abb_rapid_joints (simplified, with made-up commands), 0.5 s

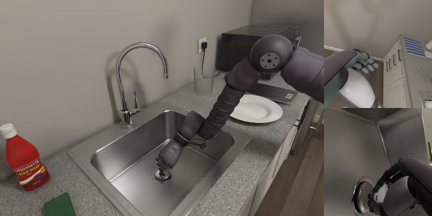R joints 63 38 -17 103 -79 -45 -15, 328 -770 769, 19 -48 -86, 94 34 2, 6, tips 16 26 139, 16 56 141, 7 38 66, -9 37 57, -23 35 52. L joints -34 -6 0 98 -7 55 70, 490 30 1352, -3 -79 -61, -90 -24 36, 114, tips 15 24 137, 21 -109 141, 4 -109 141, -13 -110 136, -28 -111 118. Torso joints 526. Camera 721 -345 1406, -61 -62 -50, -69 72 -6
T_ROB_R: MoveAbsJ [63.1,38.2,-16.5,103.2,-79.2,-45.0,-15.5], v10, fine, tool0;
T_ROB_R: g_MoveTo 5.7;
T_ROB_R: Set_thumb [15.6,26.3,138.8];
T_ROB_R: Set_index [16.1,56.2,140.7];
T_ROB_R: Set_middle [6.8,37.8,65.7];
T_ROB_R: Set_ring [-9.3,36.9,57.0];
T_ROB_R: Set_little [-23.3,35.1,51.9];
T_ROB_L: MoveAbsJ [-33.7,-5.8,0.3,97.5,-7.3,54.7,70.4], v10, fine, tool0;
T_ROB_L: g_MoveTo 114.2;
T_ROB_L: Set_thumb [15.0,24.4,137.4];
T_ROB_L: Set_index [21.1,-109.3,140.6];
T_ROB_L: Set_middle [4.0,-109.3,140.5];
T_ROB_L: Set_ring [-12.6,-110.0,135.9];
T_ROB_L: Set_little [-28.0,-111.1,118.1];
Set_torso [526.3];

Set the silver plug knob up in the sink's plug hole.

T_ROB_R: MoveAbsJ [63.2,38.8,-16.5,102.8,-78.9,-45.1,-15.7], v10, fine, tool0;
T_ROB_R: g_MoveTo 9.9;
T_ROB_R: Set_thumb [15.4,22.4,138.8];
T_ROB_R: Set_index [16.5,59.1,140.5];
T_ROB_R: Set_middle [6.9,37.1,66.1];
T_ROB_R: Set_ring [-9.2,36.2,57.5];
T_ROB_R: Set_little [-23.3,35.0,51.9];
T_ROB_L: MoveAbsJ [-33.7,-5.7,0.3,97.5,-7.4,54.7,70.5], v10, fine, tool0;
